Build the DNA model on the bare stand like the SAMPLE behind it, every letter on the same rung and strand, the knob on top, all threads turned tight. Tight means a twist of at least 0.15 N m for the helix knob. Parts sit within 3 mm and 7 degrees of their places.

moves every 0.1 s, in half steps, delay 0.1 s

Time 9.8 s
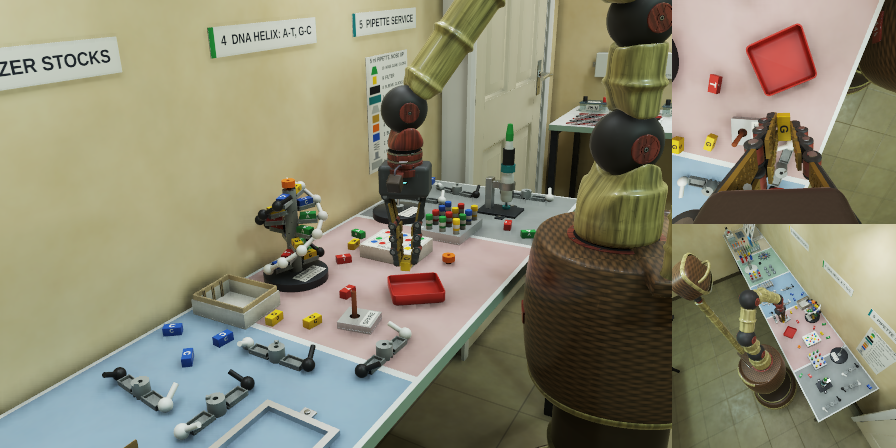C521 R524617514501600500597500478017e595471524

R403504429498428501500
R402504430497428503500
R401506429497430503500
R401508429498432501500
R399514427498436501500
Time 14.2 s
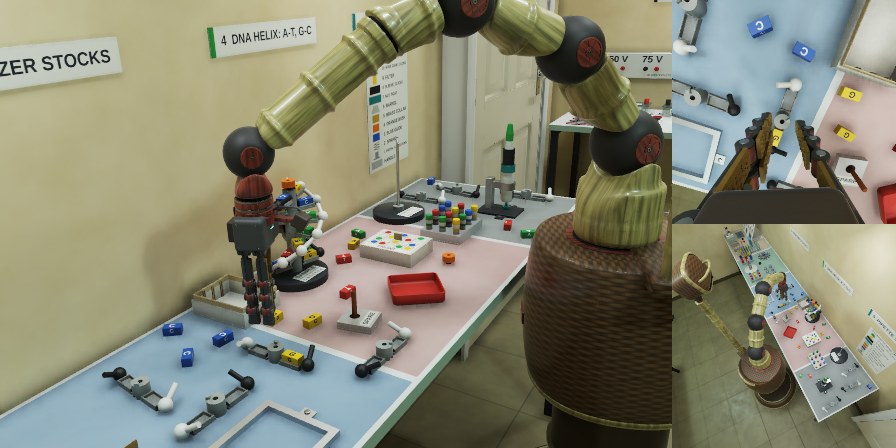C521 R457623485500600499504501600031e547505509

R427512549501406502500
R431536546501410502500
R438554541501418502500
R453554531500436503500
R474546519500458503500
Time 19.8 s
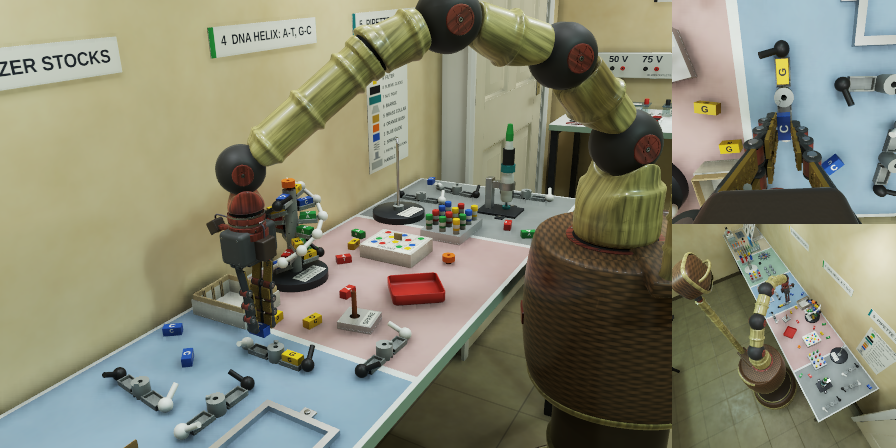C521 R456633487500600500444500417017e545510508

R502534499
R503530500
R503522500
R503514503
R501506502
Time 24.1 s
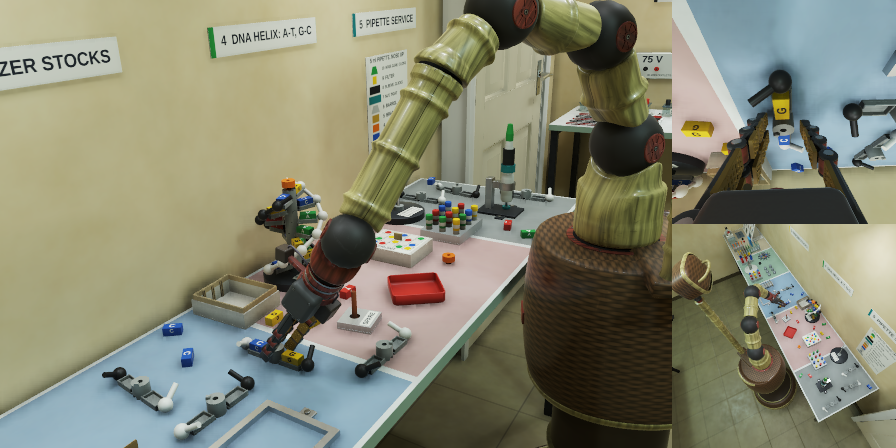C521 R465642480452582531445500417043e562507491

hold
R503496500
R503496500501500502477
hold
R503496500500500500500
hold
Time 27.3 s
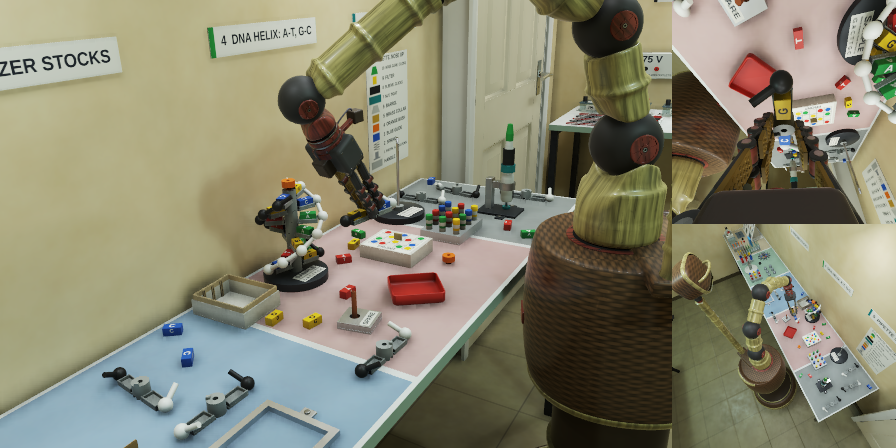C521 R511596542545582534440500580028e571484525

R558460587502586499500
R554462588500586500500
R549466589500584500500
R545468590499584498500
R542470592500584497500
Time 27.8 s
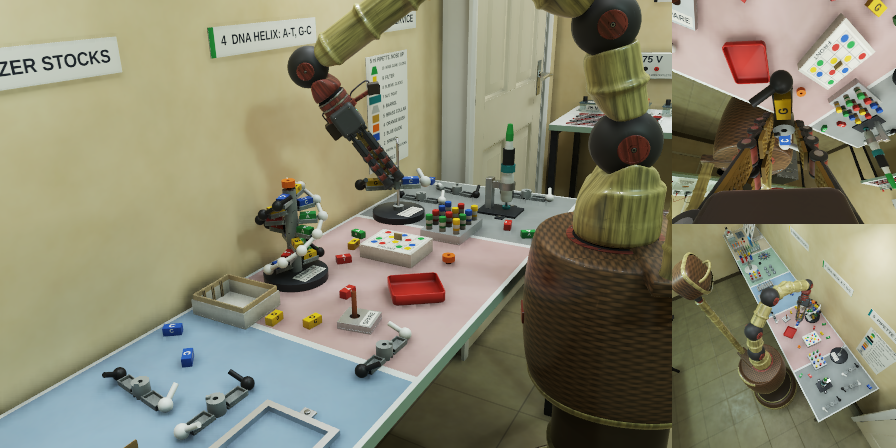C521 R523588561556583499502500600028e574482540

R537472596502584499500
R534474596502584499500
R531476598500582500500
R527480599500582500500
R521482602502582499500
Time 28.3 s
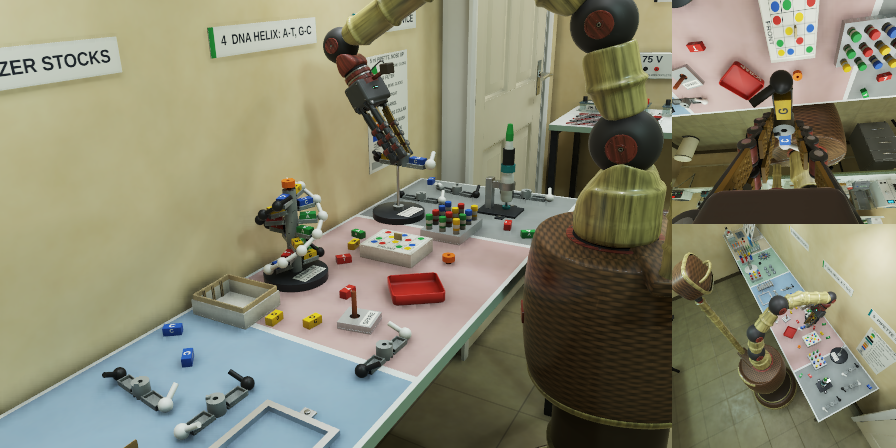C521 R531582585542582461568500573028e582481559

R517484603502582499500
R513486605502580499500
R515486607501578502500
R514484610501578502500
R516484608503576500500
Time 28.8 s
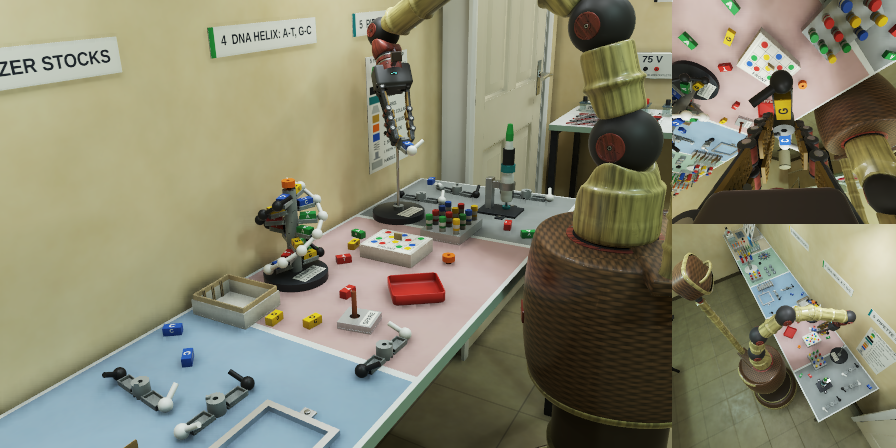C521 R535579615502582442600500504028e594483578

R514486612502576499500
R513486614500572500500
R512486616500570500500
R515486620503568500500
R516490621503564500500
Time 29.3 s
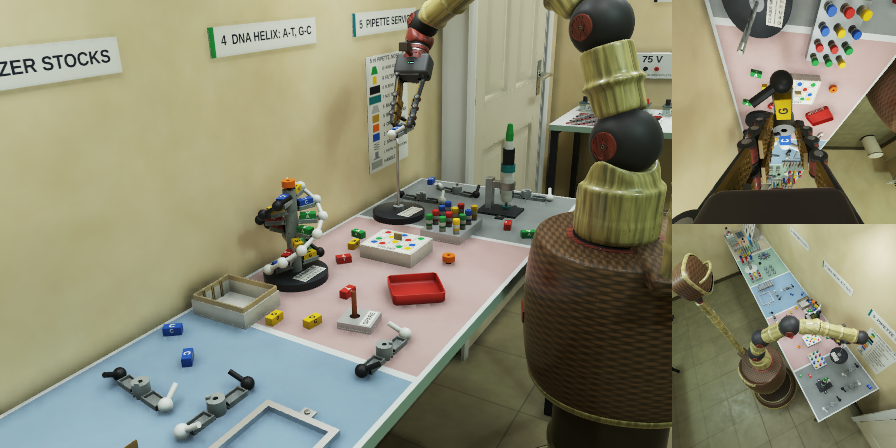C521 R538576645469581451583499445028e604485589

R515496617503558500500
R513504611503550500500
R510512588503538500500
R506518555502524499500
R502516522502514499500
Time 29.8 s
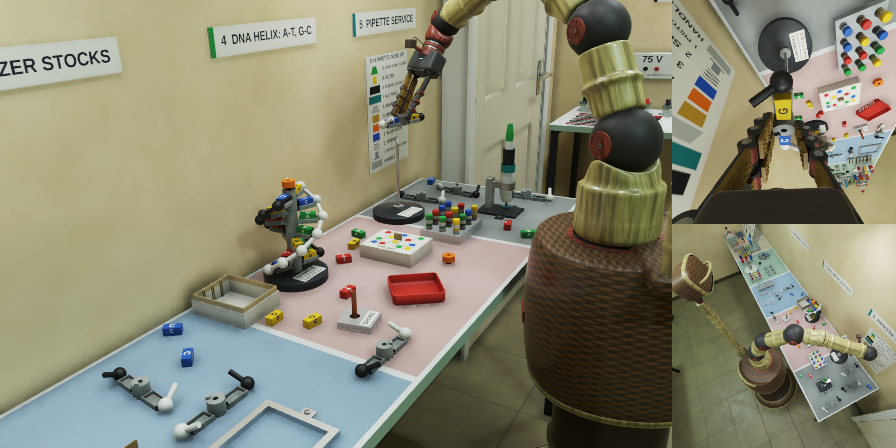C521 R542578669453582466557499418028e608489597

hold
R500498497
hold
Re497522503
hold
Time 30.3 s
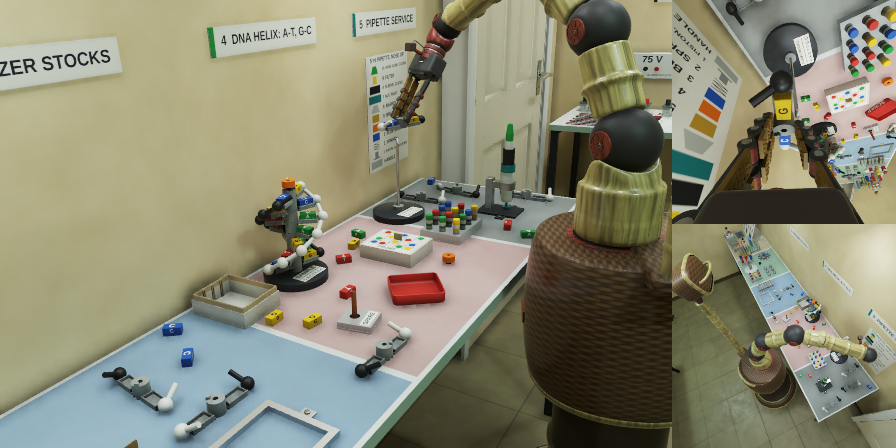C521 R541580671452582469554499416028e608490598

hold
Re498512501
hold
R502496496
R501496494
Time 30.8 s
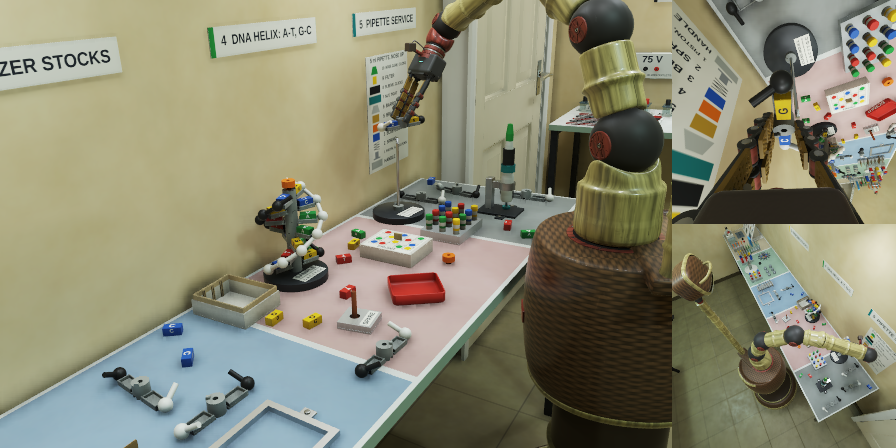C521 R541580671452582469554499416028e608491597

R498500488
R494504477
R490508462
R486508455501500502500
R486506457
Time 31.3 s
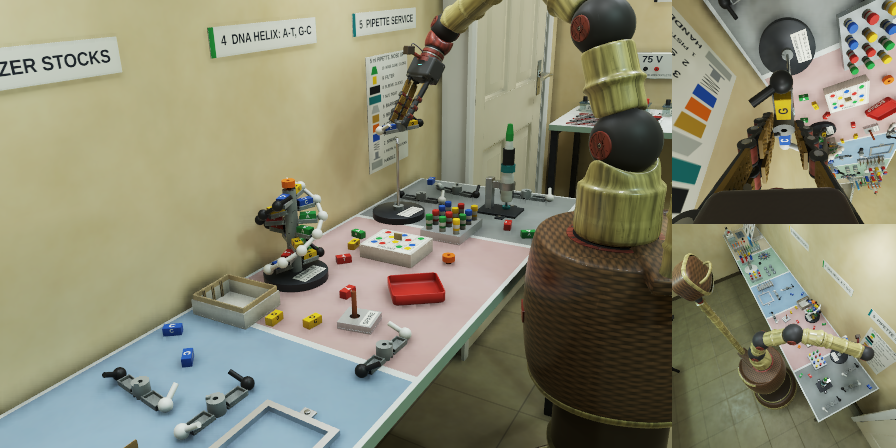C521 R540582666452582469554500416028e608490595

R490506469
R495508484
R501510494
R502510499
R503510497
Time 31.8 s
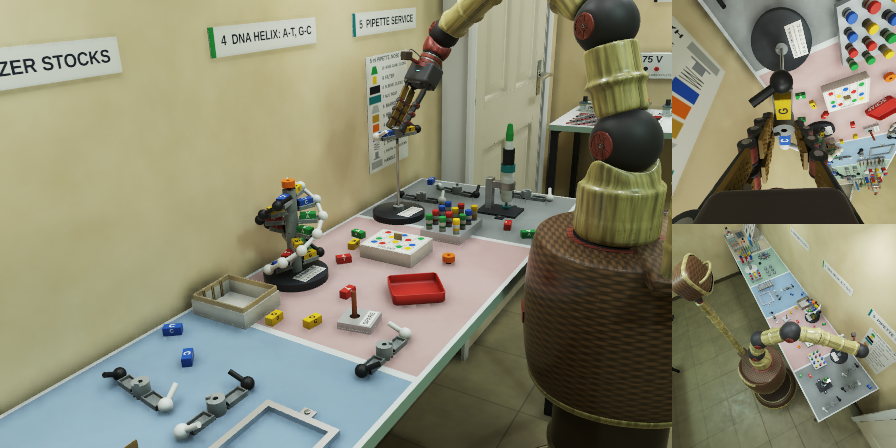C521 R538585661452582469554500416028e608488592

R502506496
hold
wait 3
R502496496
R501496494
hold
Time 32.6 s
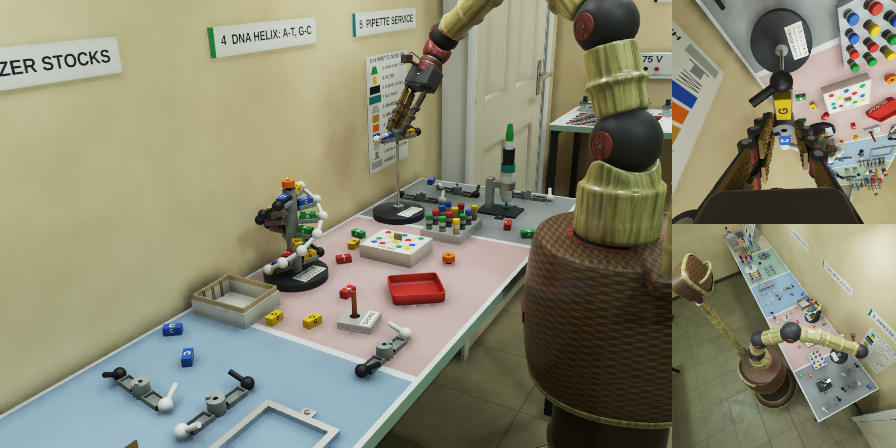C521 R538586661452582469554500416028e607488592

hold
R502508496
R502524496
R502552496
R502576496
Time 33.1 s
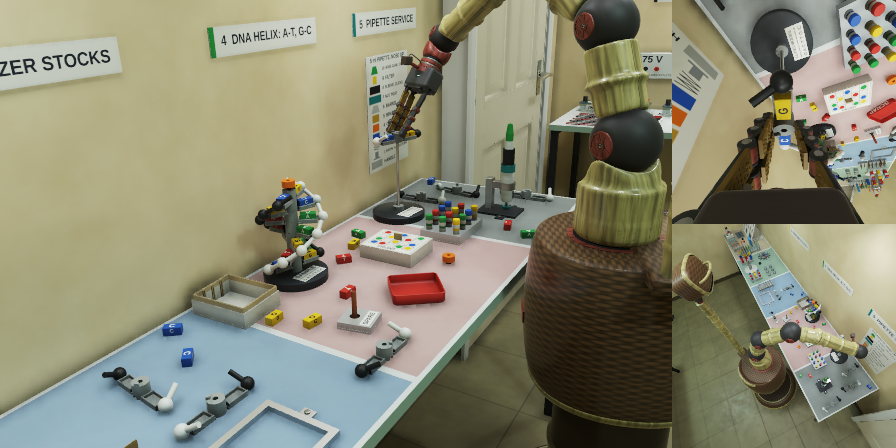C521 R537590661452582470554500416028e607490593

R501596494
R501604494
R501608494
R502608496
R502602496
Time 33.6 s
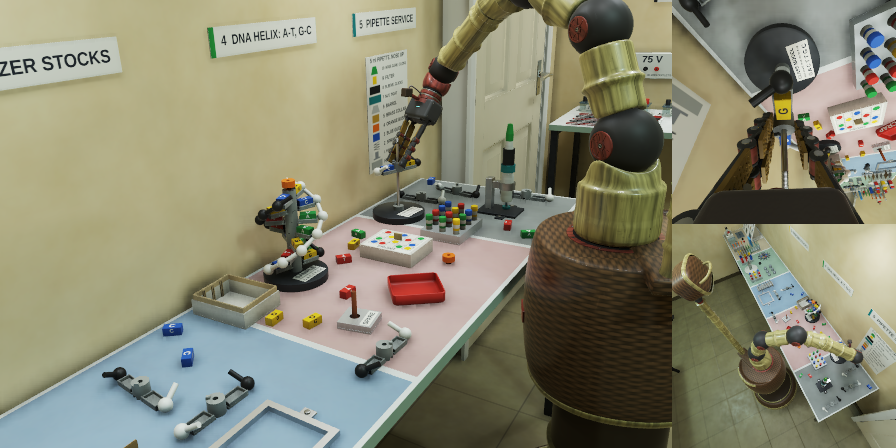C521 R537611661452582469554500416028e604498599

R501590494
R501566494
R501544494
R502524496
R502516496
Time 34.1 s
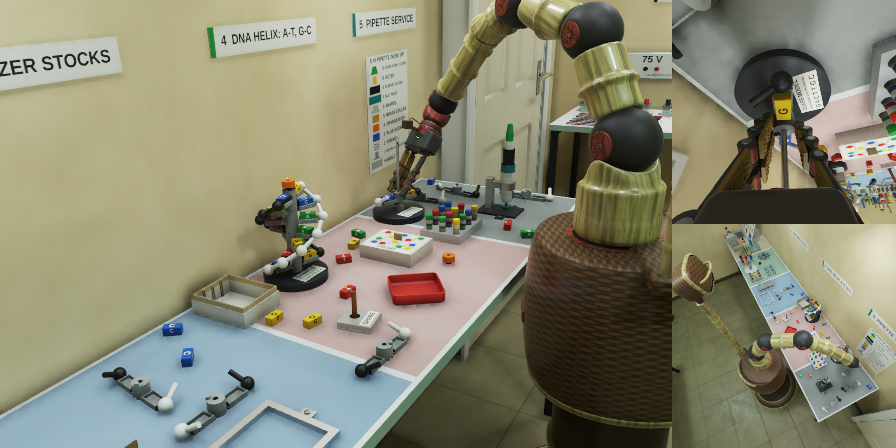C521 R537632661452582469554500416028e602508606

R502510496
R501506494
R501502494
hold
hold
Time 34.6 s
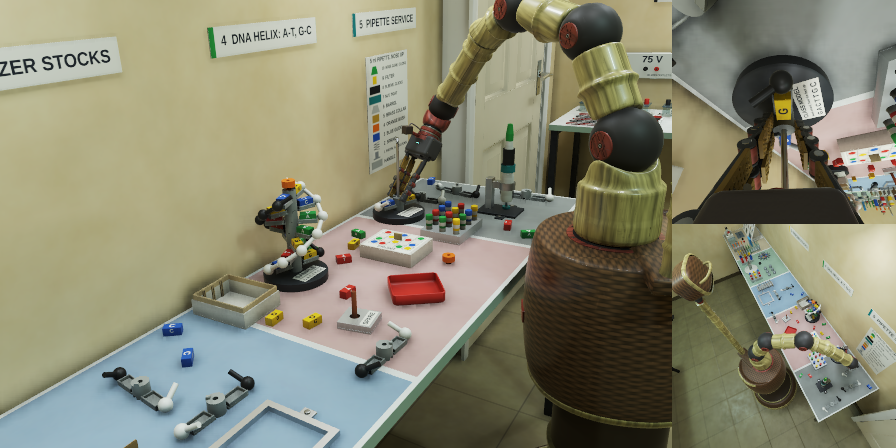C521 R537634661452582469554500416028e601510607

R500496497
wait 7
R502496499500500500516
hold
hold
hold
hold
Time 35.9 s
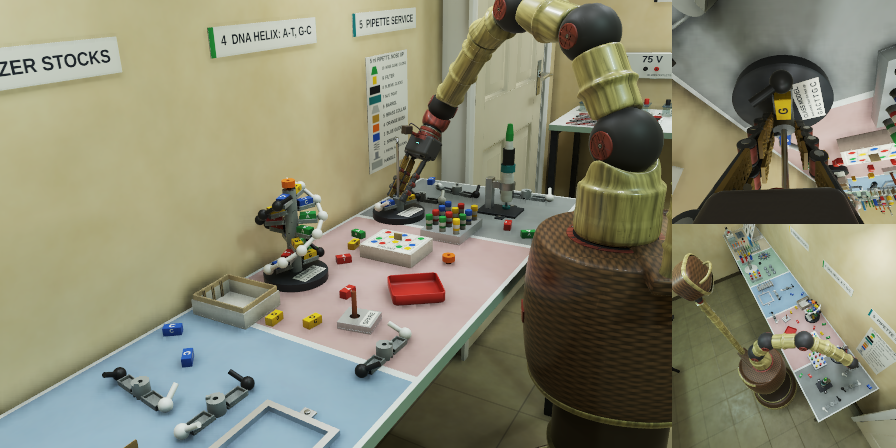C521 R537634661452582469554500416033e601510607

hold
R503494497
R508486501
R517470505
R531442516
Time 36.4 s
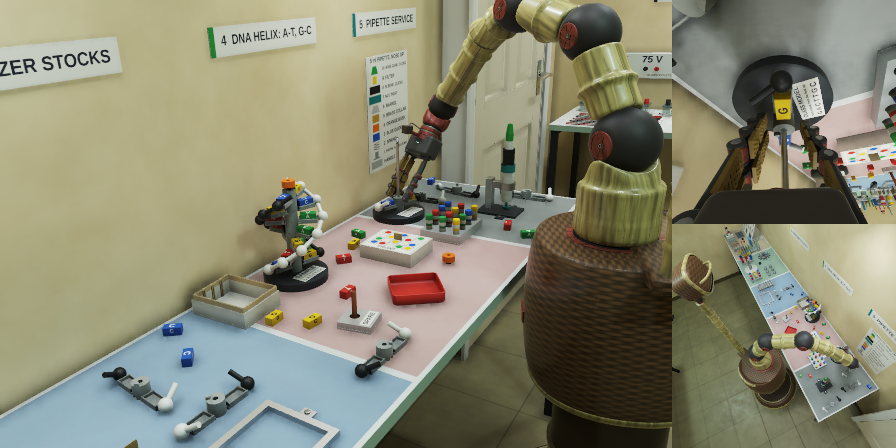C521 R538634661452582469554500416044e601509607

R540416521500498500500
R536390519502490499500
R524378511503480495500
R514368504506472492500
R507368499507464489500
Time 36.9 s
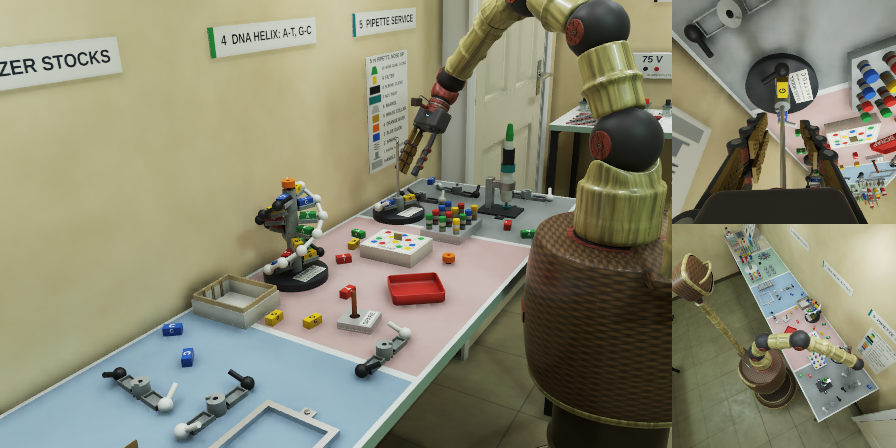C521 R545613665455583468559501419044e607500603

R503368495510458490500
R496374488511454488500
R480384470514450489500
R462406451515446490500
R442456429516444492500
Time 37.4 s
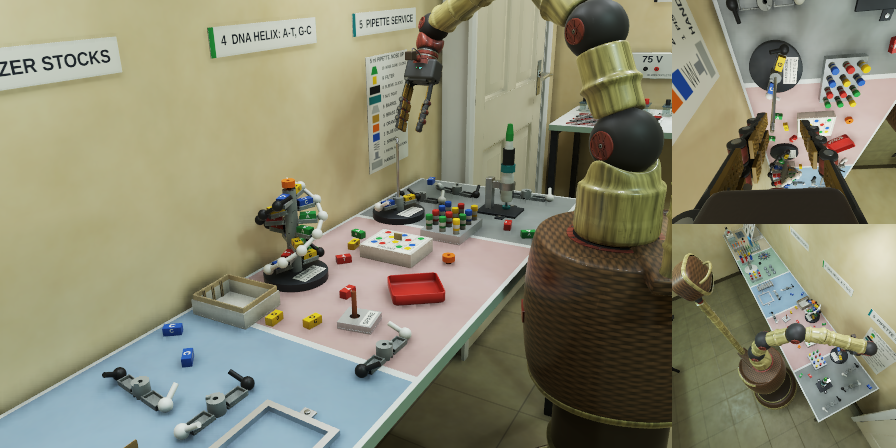C521 R544580663477590463585501448044e601489594

R429506416516444492500
R425546414518444493500
R430560420519442498500
R435568424520442499500
R437568425520444502500
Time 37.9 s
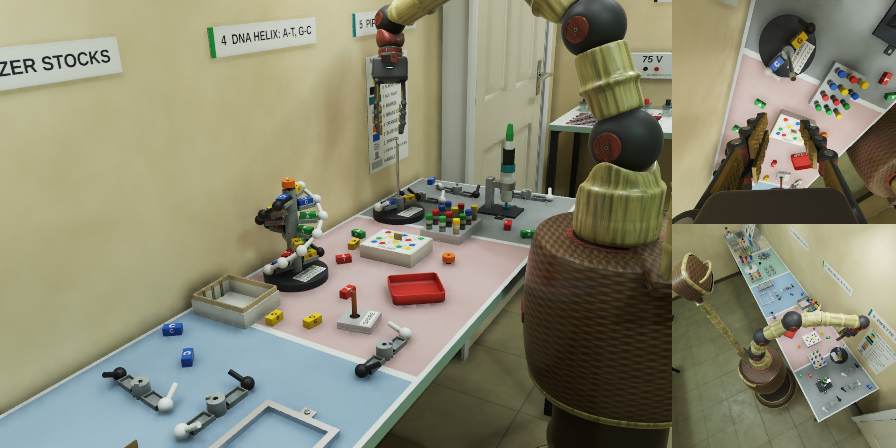C521 R528584645497596471599500490044e591488584

R437570425518446503500
R435570427519448505500
R434572425518450506500
R432572423516452507500
R432572423513454510500
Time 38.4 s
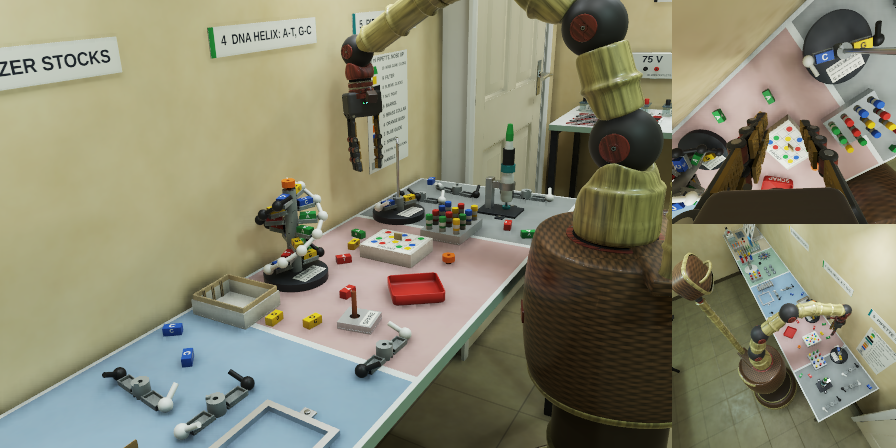C521 R510605625505599489592499540044e579490572

R434572425513458510500
R438566430510466510500
R445558436506472508500
R461540455505482506500
R474526472504490505500
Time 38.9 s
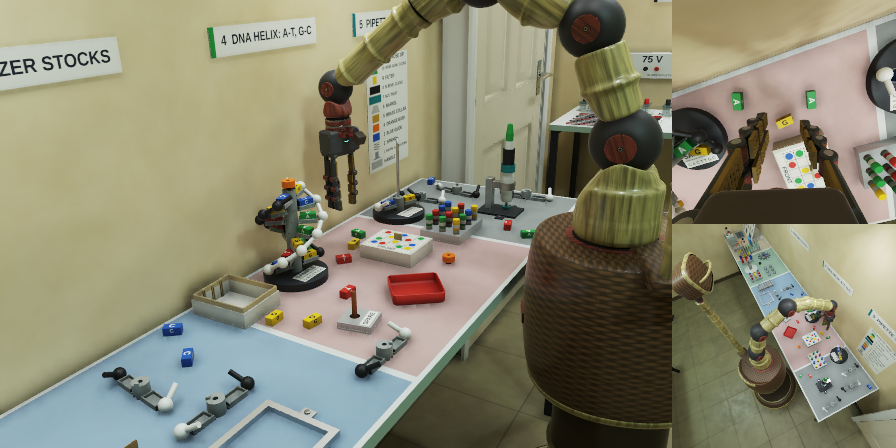C521 R495621610502600499576500565044e571494565

hold
R499500496
hold
hold
hold
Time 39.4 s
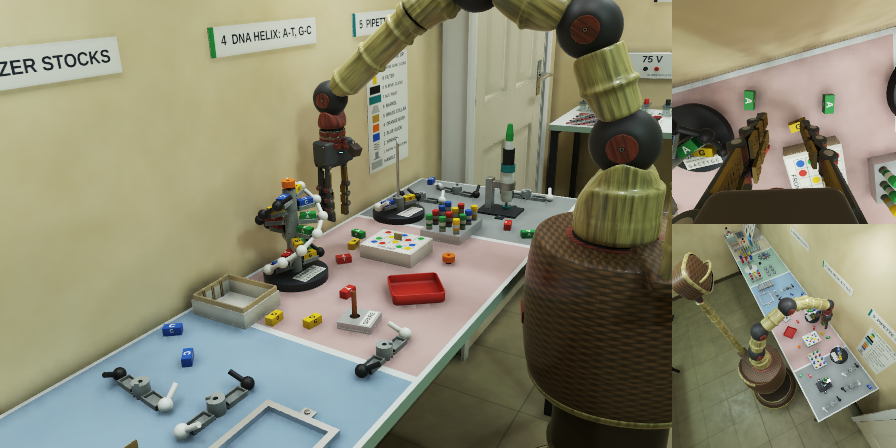C521 R492625606500600500573500569044e569496564

hold
hold
R501498502
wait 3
B499499500
B496491500
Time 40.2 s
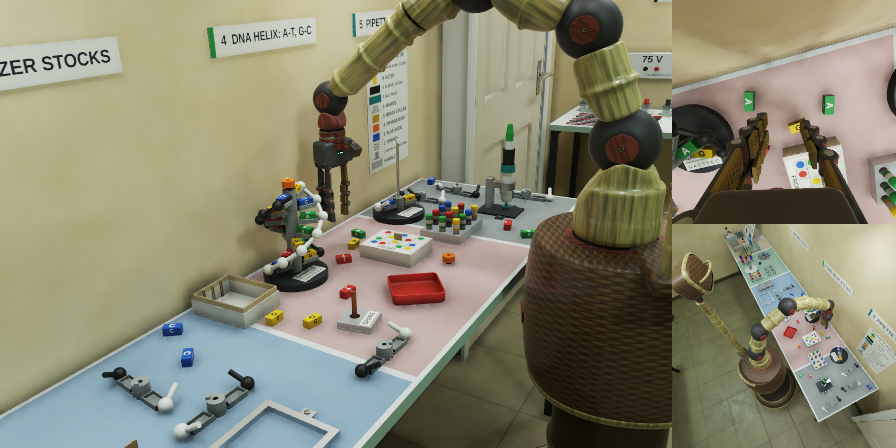C521 R492625606500600500573500569044e569496564

B491478500
R505496503 B486466500
B483461500
B484463500
B488472500
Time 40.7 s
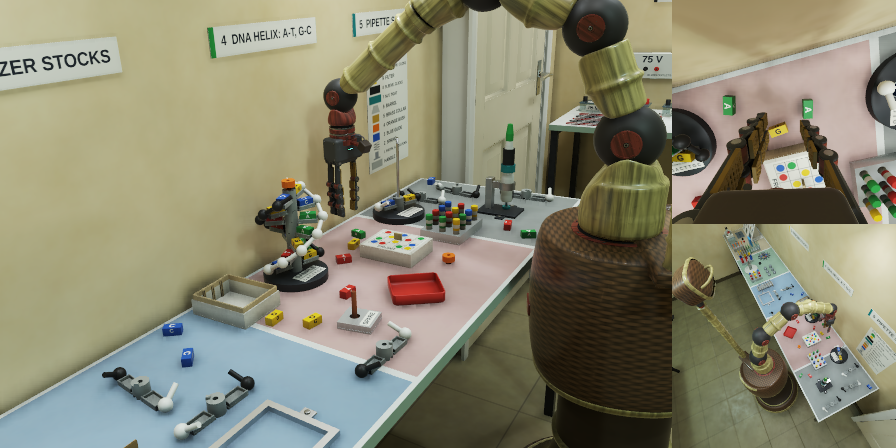C521 R501625618500600500573500569044e579496577

hold
hold
hold
hold
hold
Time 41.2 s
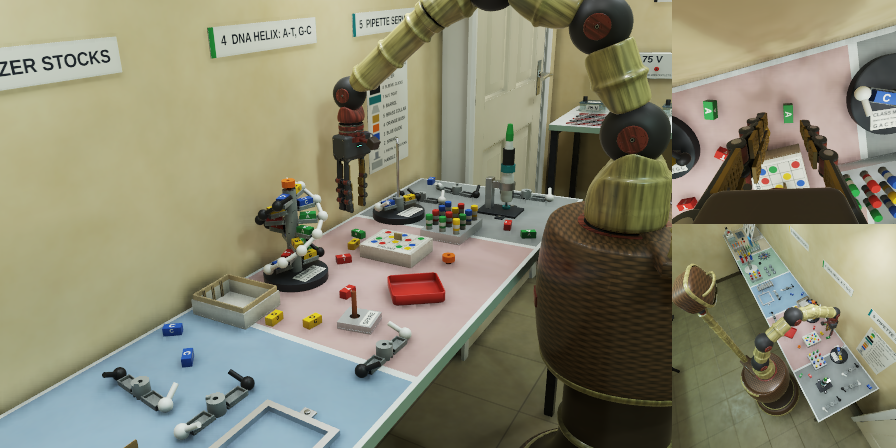C521 R503625622500600501573500569044e581496580

hold
hold
hold
hold
hold
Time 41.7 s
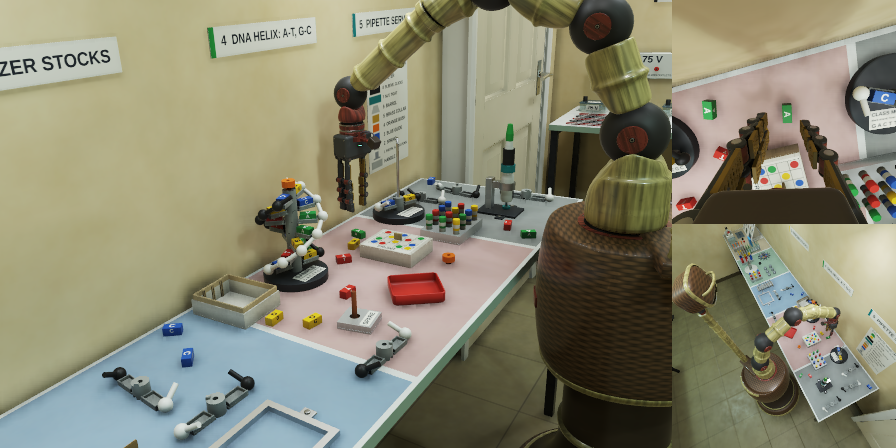C521 R504625622500600500573500569044e581496580

hold
R503520500500500500488
R503544500
R503564500
R500556503
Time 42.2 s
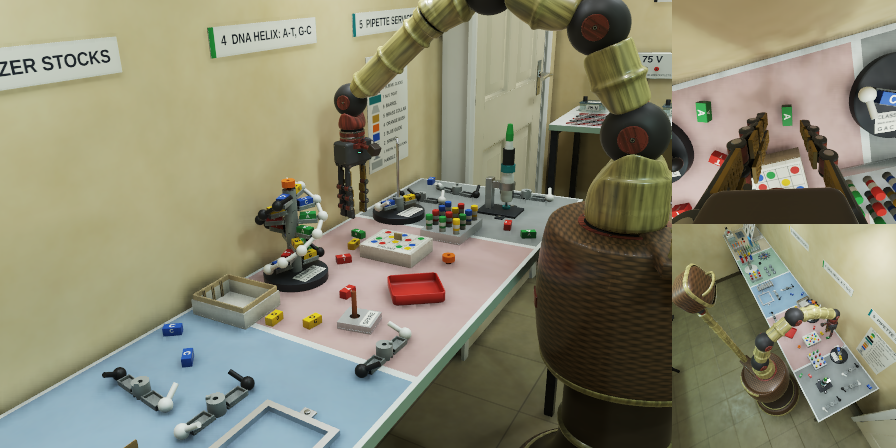C521 R504631622500600500573500569044e579498581

R503536500
hold
hold
hold
hold
